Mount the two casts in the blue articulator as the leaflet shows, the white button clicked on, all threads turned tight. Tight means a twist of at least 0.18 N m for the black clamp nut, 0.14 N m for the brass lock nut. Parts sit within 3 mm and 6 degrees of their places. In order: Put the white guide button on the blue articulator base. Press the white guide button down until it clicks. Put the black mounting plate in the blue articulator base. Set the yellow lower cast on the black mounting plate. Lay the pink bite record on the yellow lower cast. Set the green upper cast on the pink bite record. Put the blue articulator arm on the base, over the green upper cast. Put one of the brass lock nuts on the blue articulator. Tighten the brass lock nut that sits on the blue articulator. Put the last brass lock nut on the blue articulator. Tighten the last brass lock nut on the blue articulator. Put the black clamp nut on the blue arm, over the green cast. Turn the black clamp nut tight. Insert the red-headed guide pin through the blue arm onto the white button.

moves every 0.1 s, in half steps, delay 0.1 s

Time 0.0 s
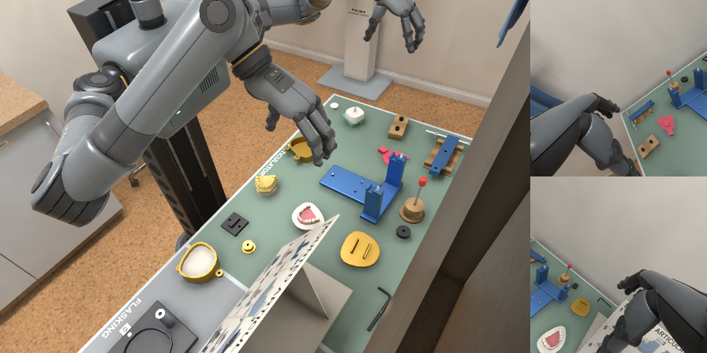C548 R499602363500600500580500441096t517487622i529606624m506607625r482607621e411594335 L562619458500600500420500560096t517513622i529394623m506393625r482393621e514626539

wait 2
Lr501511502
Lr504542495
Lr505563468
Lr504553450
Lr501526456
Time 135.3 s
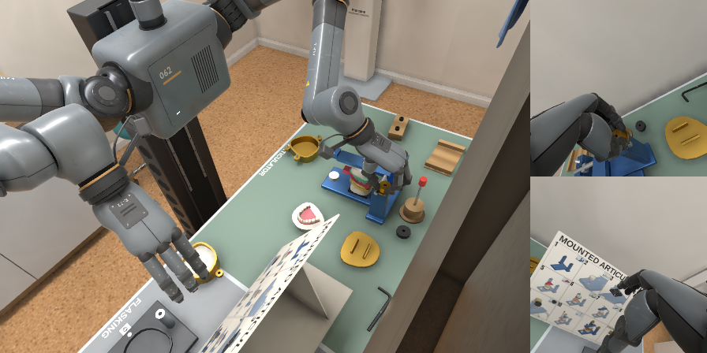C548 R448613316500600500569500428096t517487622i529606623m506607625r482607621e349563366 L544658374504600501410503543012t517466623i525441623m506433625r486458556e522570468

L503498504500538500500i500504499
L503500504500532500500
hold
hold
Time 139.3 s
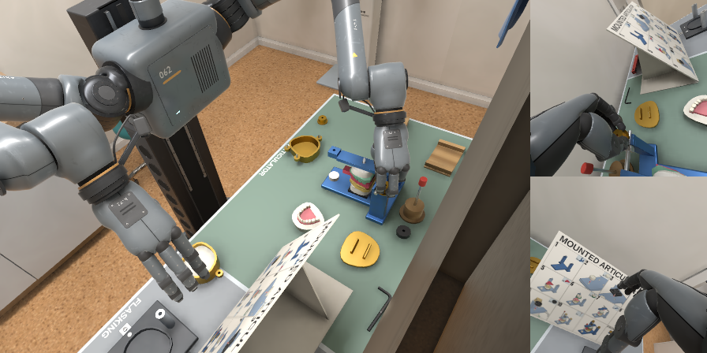C548 R448613316500600500569500427096t517487622i529606623m506607625r482607621e349563366 L544658376503600496502504600012t519466623i525441623m506434624r486458556e528574482

L504500501500542500500i500504499
L504500501500532500500t493482493
hold
L504498499500504500500t495482493m500518492
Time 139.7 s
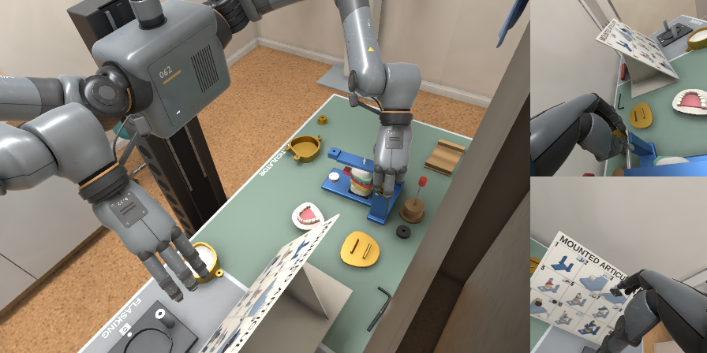C548 R448613316500600500569500427096t517487622i529606623m506607625r482607621e349563367 L544658376502600496522503597009t516464622i524443623m506433625r486458556e531582484

Lt497484494i500504498m500517493
hold
Lt498489496i500502499m500513495
Lt499496499i500499501m500505499
L504496499t500501500i500497501m500499500
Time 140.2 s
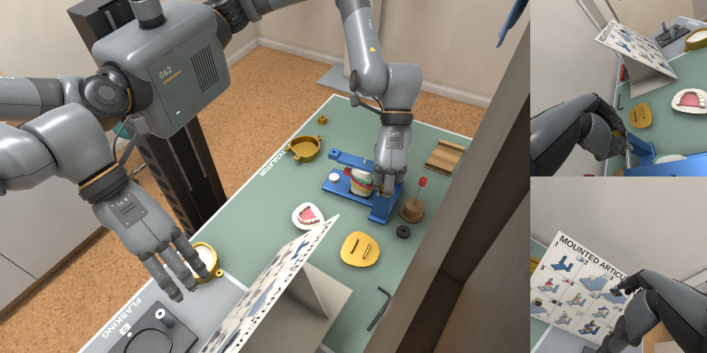C548 R448613316500600500569500427096t517487622i529606623m506607625r482607621e349563367 L544658376502600496523504597007t516464622i524447621m506433624r486458556e531583484

Lt499501500i500496501
Lt499502500i500496501m500499500
L502498500t499502500i500496501m500499500
Lt499508500i501491501m500495499r500501502
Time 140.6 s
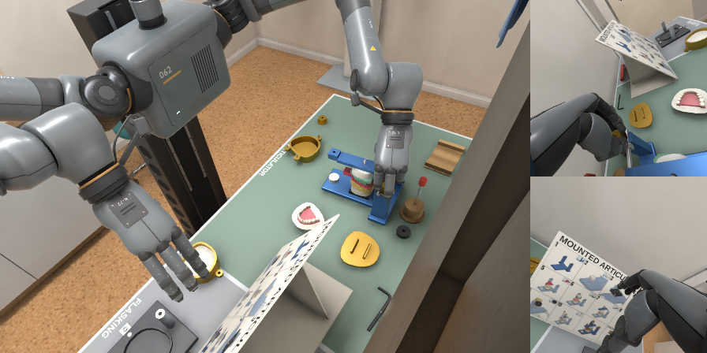C548 R448613316500600500569500428096t517487622i529606623m506607625r482607621e349563366 L544657377502600496524504597012t517466623i524444622m506430625r486458556e531583484

Lt500514501i502483502m500491499r500501505
Li502483501m500493499r500501505
Li501491501m500498500r500501505
Lm500503500r500501505
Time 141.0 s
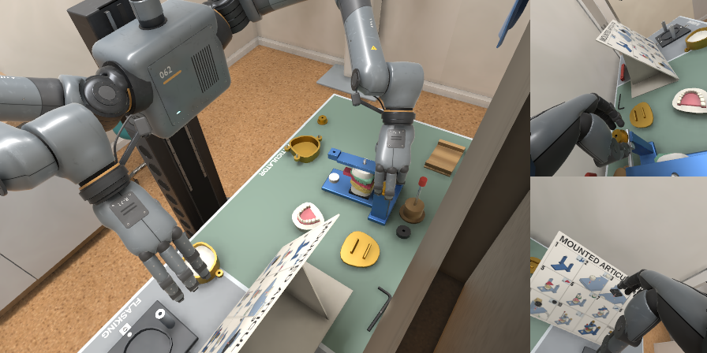C548 R449613316500600500569500428096t517487622i529606623m506607625r482607621e349563366 L544657377502600496523504597035t516477623i526428624m506423624r487459560e531583484

Lr500501505
Li500501500
L498500500m500501500
hold
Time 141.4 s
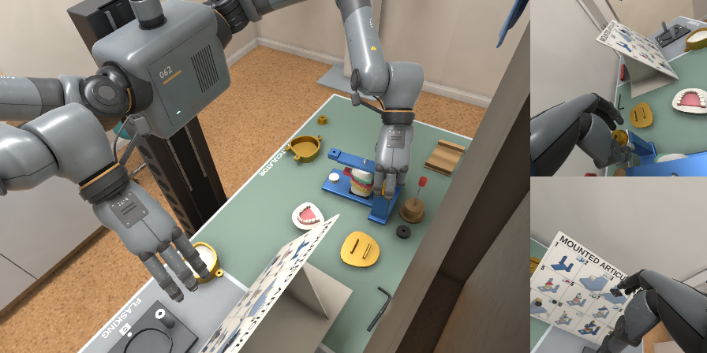C548 R448613316500600500569500428096t517487622i529606623m506607625r482607621e349563366 L544657376502600496523504597038t516481624i526426624m506426624r487460566e531583484

L498500500
hold
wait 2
L506498499t500494500i500505500m500505500
L508498499t500489500i499510500m500511500
